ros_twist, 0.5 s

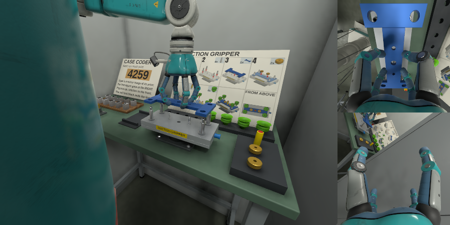R 420 -253 300, 39 91 -17, 91 -36 20, 126, tips 0 -73 123, 72 0 123, 0 72 123, -72 0 123. L 342 383 127, -1 0 -100, 31 95 0, 48, tips 0 31 123, 31 0 122, 0 -31 123, -31 0 123. Base. Head 59 23. Camera 124 79 253, 47 79 -40, 86 -52 0

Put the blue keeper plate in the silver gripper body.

right_twist: {linear: {x: 0.000, y: 0.000, z: 0.000}, angular: {x: 0.00, y: 0.00, z: 0.00}}
right_gripper: {position: 0.126}
right_thumb: {thumb_x: 0.000, thumb_y: 0.000, thumb_z: 0.000}
right_index: {index_x: 0.000, index_y: 0.000, index_z: 0.000}
right_middle: {middle_x: 0.000, middle_y: 0.000, middle_z: 0.000}
right_ring: {ring_x: 0.000, ring_y: 0.000, ring_z: 0.000}
left_twist: {linear: {x: 0.002, y: -0.003, z: -0.010}, angular: {x: 0.00, y: 0.00, z: 0.04}}
left_gripper: {position: 0.034}
left_thumb: {thumb_x: 0.000, thumb_y: 0.000, thumb_z: 0.000}
left_index: {index_x: 0.000, index_y: 0.000, index_z: 0.000}
left_middle: {middle_x: 0.000, middle_y: 0.000, middle_z: 0.000}
left_ring: {ring_x: 0.000, ring_y: 0.000, ring_z: 0.000}
cmd_vel: {linear: {x: 0.000, y: 0.000}, angular: {z: 0.000}}
head: {pan: 0.00, tilt: 0.00}
